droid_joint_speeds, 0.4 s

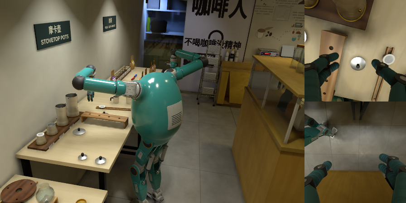R joints 95 137 -75 125 115 -97 66, 196 -490 1107, -1 -1 -100, 58 -82 0, 100, tips 0 -60 145, 12 58 146, -12 58 147. L joints 86 73 -66 107 -82 94 6, 434 263 1014, -2 3 -100, 67 -74 -4, 69, tips 0 44 146, 12 -42 147, -12 -43 147. Torso joints 483. Base. Camera -1048 1248 1734, 60 -70 -39, -75 -66 5

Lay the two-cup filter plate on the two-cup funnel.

[0.00, 0.01, 0.00, 0.00, 0.00, 0.00, 0.00, 0.20, 0.000, 0.000, 0.000, 0.000, 0.000, 0.000, 0.000, 0.000, 0.000, 0.06, -0.65, -0.20, -0.38, -0.23, -0.14, 0.09, 0.45, 0.000, 0.000, 0.000, 0.000, 0.000, 0.000, 0.000, 0.000, 0.000, -0.001, 0.000, 0.000, 0.000]
